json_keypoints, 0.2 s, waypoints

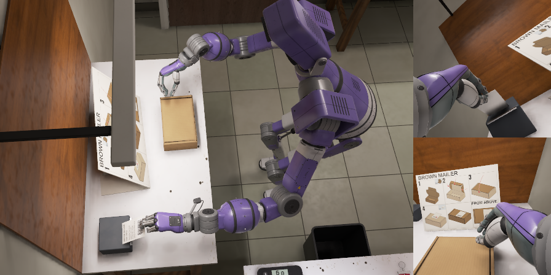R 591 -73 141, 11 63 -77, 99 -16 0, 8, tips 15 35 125, 21 58 125, 4 58 126, -12 59 122. L 697 457 150, 82 2 -58, -58 0 -82, 0, tips 15 -41 124, 24 -51 125, 7 -52 125, -10 -42 57. Base. Camera 555 835 1614, -6 -43 -90, -100 8 3
{"right": {"points": [578.0, -149.0, 232.9, 576.8, -70.6, 140.9, 604.5, -75.2, 140.9], "thumb": [14.7, 35.1, 124.6], "index": [21.3, 57.9, 125.3], "middle": [4.0, 58.4, 125.6], "ring": [-12.4, 59.2, 121.7]}, "left": {"points": [599.1, 455.0, 219.1, 691.3, 457.4, 141.8, 702.9, 457.5, 158.1], "thumb": [15.2, -41.1, 123.8], "index": [23.7, -51.4, 125.5], "middle": [6.7, -52.4, 124.6], "ring": [-9.9, -42.1, 56.6]}, "base": [0.0, 0.0, 0.000]}

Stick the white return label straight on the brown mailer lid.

{"right": {"points": [576.9, -148.9, 232.8, 576.2, -70.9, 140.6, 604.1, -75.6, 140.7], "thumb": [14.6, 34.9, 124.6], "index": [21.2, 58.3, 125.9], "middle": [4.0, 58.3, 125.8], "ring": [-12.4, 60.7, 121.7]}, "left": {"points": [587.8, 437.6, 249.7, 679.7, 438.3, 171.8, 691.3, 438.4, 188.1], "thumb": [16.4, -52.5, 118.9], "index": [21.5, -45.2, 122.9], "middle": [5.6, -46.7, 121.7], "ring": [-9.9, -43.1, 55.6]}, "base": [0.1, -0.3, 0.000]}
